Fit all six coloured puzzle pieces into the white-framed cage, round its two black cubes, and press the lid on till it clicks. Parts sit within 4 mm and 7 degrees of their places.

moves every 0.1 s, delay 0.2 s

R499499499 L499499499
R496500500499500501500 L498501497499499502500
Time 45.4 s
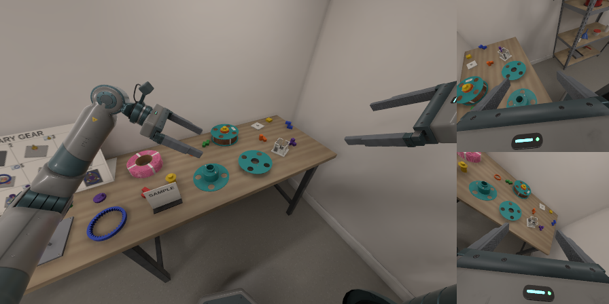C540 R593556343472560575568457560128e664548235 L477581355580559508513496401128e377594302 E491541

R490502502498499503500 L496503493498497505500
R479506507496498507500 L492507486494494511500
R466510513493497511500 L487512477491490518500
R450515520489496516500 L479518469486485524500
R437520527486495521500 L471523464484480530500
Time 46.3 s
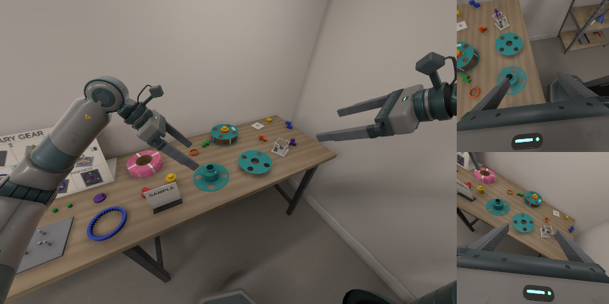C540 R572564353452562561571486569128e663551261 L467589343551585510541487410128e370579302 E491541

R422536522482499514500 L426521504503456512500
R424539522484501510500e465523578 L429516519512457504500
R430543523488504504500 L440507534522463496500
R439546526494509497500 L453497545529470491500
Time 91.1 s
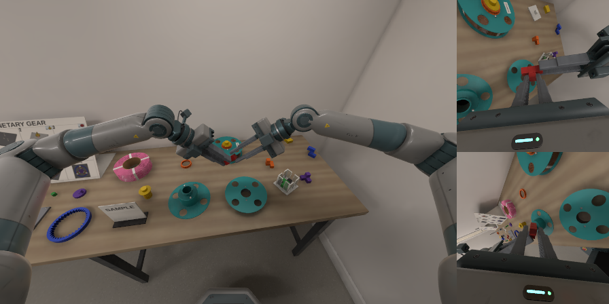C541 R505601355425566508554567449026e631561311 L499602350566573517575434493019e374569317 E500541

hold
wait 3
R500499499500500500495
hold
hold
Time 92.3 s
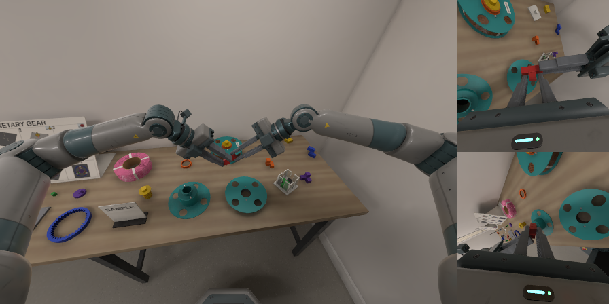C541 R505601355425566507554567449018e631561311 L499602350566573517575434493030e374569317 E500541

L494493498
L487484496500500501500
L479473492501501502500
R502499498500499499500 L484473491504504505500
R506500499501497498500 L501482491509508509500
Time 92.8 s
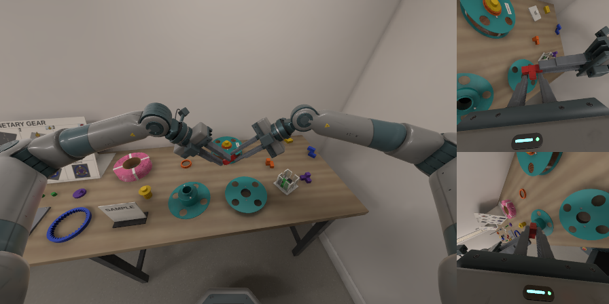C541 R505601355425566507554567449018e631561311 L496599349565574517575435493030e372567315 E500541

R515503500503493495500 L518499493513513514500e531480525
R526506503505487491500 L530514496517516518500e544482533
R539510505507481486500 L534523498519517519500
R550511506510475482500 L534528500521518518500
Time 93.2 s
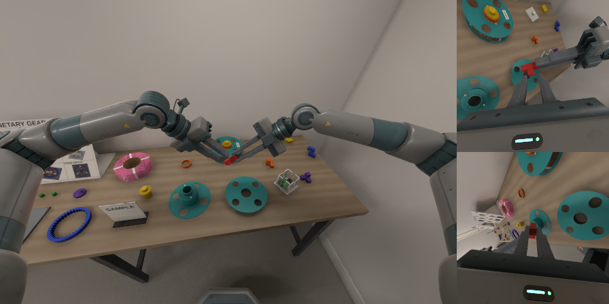C541 R509601356427569505559566454018e632561311 L498596348558579519581446477030e378560320 E500541

R560514507512470478500 L537530500521517516500
R566514508513467476500 L543531501522516513500
R569515510513466475500 L555530501522515511500
R571515511513465474500 L566530502523514508500e573515526
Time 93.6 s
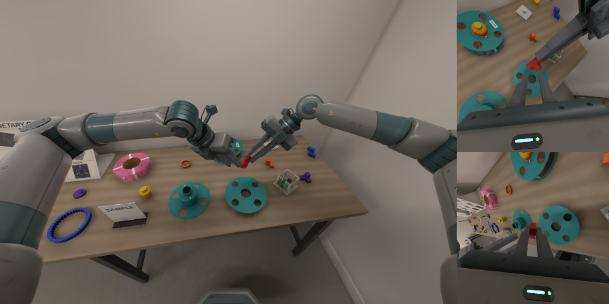C541 R525606358443582495581555481018e631558310 L510605348548583527582468452030e393560329 E500541

R572515512513465474500 L578528502522513506500e583517524
R573514513513465473500 L586526501522511503500e587518520
R571513513513466474500e499486500 L587523500519509501500
R567512513513468476500e503488497 L583519500517507500500
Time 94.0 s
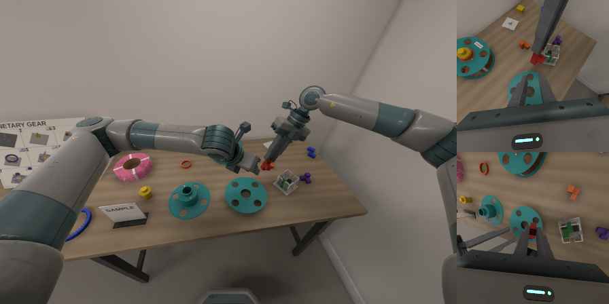C541 R547612362470595491593532520018e631554311 L531615349546580539576488436030e417565337 E500541

R557512512511473479500 L567514500513505499500
R544516509509479484500 L547509499510504499500
R528520506506486489500 L527506499
R515520503503492493500
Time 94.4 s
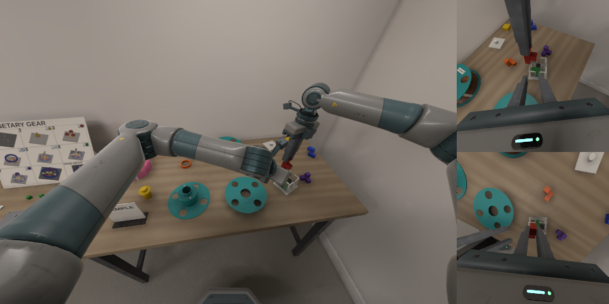C541 R566616365494600497586507551018e632551310 L554621349549573548571499430030e439569339 E500541

R506515501 L504500500
hold
hold
hold
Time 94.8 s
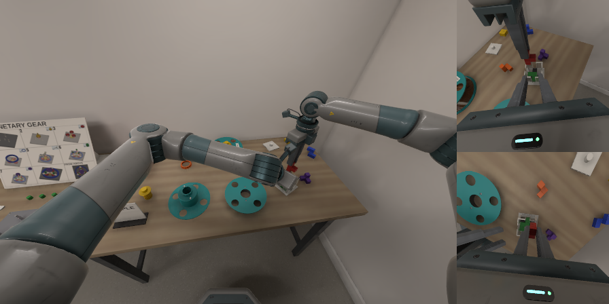C541 R570622366500600499582500557018e632553309 L557622349550571549570500429030e442571338 E500541

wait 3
L499499499501500500500
R498498499
R497498499
hold
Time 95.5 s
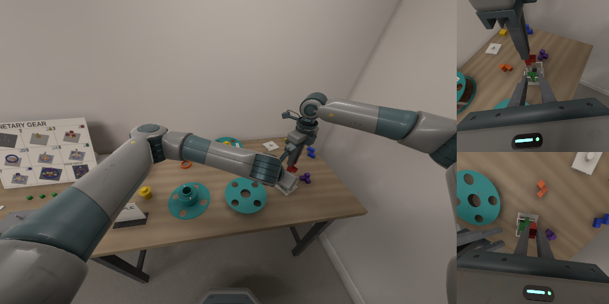C541 R570622366500600499582500557018e632553309 L557622349550571550570500429030e442571339 E500541

hold
hold
hold
R498500499
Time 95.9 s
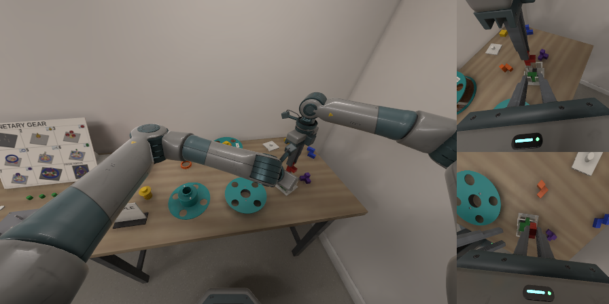C541 R570622366500600499582500557018e632553309 L557622349550571550570501429030e442571339 E500541

R498501499501499500500
R497503499
R498505499
R498506499
R499506499
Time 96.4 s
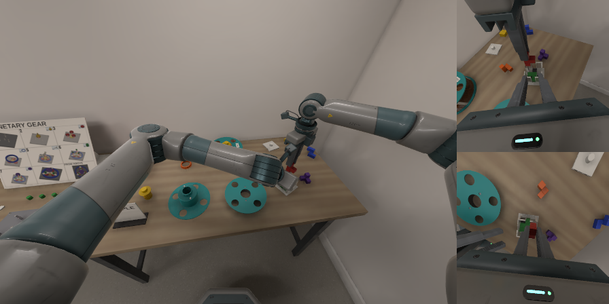C541 R569623366500600500582500557018e632553309 L557622349550571550570501429030e442571339 E500541

R499506499
R499506499
R499506499
R499506499
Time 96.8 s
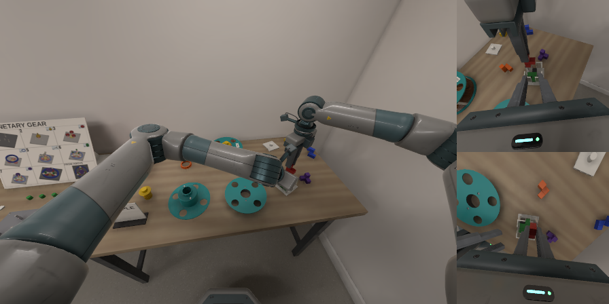C541 R569625366500600500582500557018e632555309 L557622349550571550570501429030e442571339 E500541

R499506499
R499507499
R499507499
R499506499
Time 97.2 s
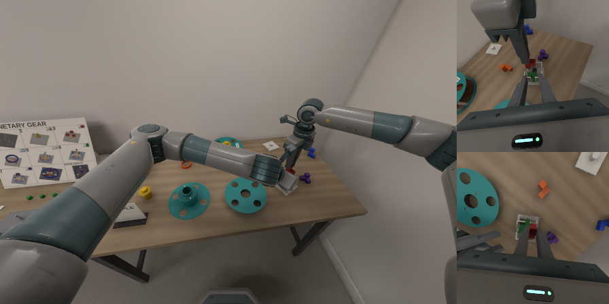C541 R569628366500600500582500557018e632556310 L557622349550571550570501429030e442571339 E500541

R499506499
R499506499
R499506499
R499506499
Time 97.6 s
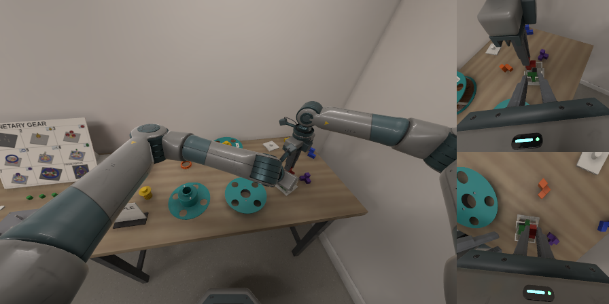C541 R569630366500600500582500557018e632557310 L557622349550571550570501429030e442571339 E500541

R499506499
R499506499
R499506499
R499506499
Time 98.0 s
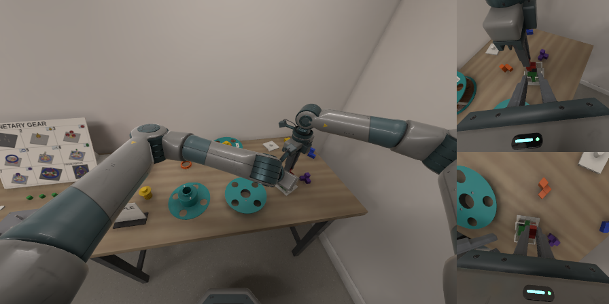C541 R569632366500600500582500557018e632558310 L557622349550571550570501429030e442571339 E500541

R499506499
R499506499
R499505499
R499504499
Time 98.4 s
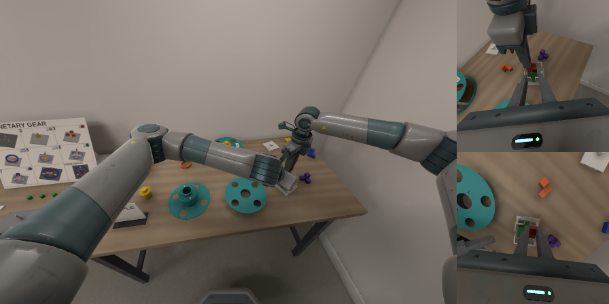C541 R569635366500600500582500557018e632559310 L557622349550571550570501429030e442571339 E500541

R499503499
hold
hold
hold
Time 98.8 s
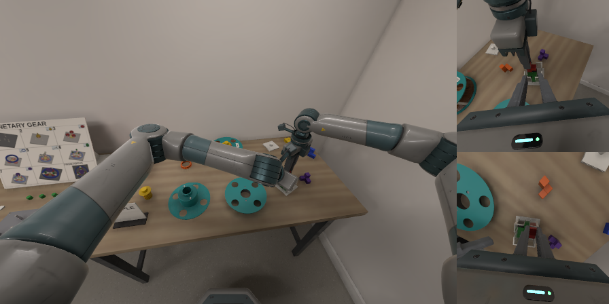C541 R569636367500600500582500557018e632560310 L557622349550571550570501429030e442571339 E500541

hold
R499499499500500500517
hold
hold
hold
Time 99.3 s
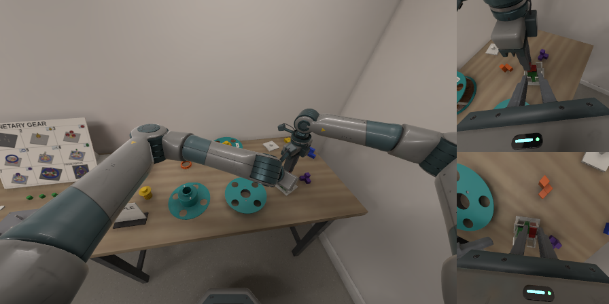C541 R569636367500600500582500557035e632560310 L557622349550571550570501429030e442571339 E500541

R499496499
R499489499
R502482505502501501500
R507475516506502503500
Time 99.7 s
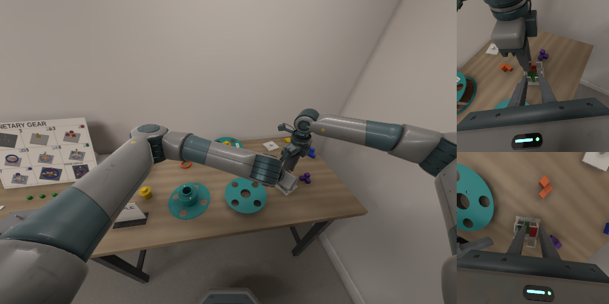C541 R569636367500600500582500557035e632560310 L557622349550571550570501429030e442571338 E500541

R515475534512503506500
R524480553518505510500e515498486 L499499499
R531486567522506512500e518504482 Le499503500
R536491576525507514500e517509482
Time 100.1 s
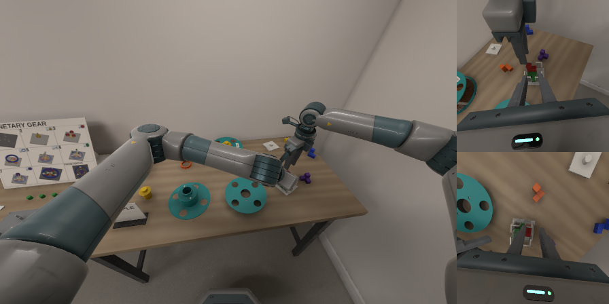C541 R573629375495599509584499555035e635558307 L557622349550571550570501429030e443571339 E500541

R538492580527507514500e514516484
R539494581527507514500e510521487
R539498582528507514500e505525492
R539505580528508514500
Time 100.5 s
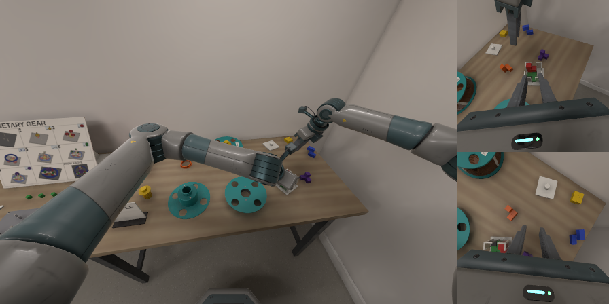C541 R584626399482592535588498548035e639560302 L557621349550571550570501429030e442571339 E500541

R538514576527508513500
R536523571525507512500
R530531560521506510500
R521535548516505507500
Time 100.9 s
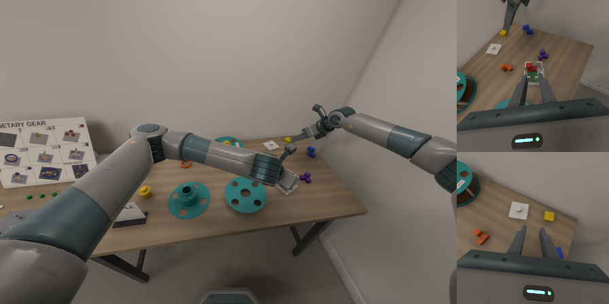C541 R595629423473576560591499541035e639569301 L557621349550571550570501429030e442571339 E500541

R512534534511504504500
R504528522
R500519512
R498510505
